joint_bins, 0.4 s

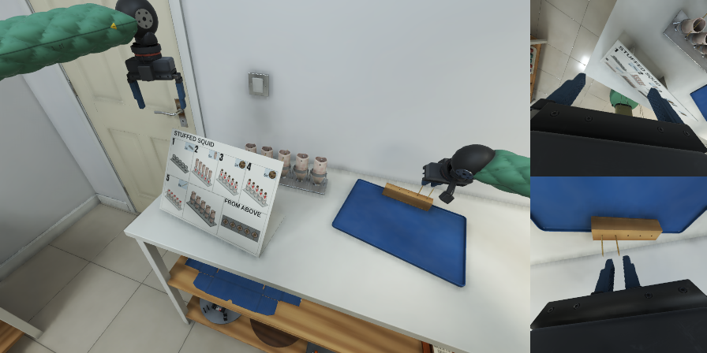R joints 73 81 -85 115 52 -59 60, 741 -553 128, 57 -14 -81, 25 97 0, 17. L joints 105 50 -92 97 -80 98 -133, 806 297 374, 0 0 -100, 0 -100 0, 110. Torso joints 728. Base. Camera 149 -2 638, 77 0 -63, 0 -100 0

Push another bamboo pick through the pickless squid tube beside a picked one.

136 122 111 122 115 134 136 40 128 128 128 128 128 128 128 255 127 128 128 128
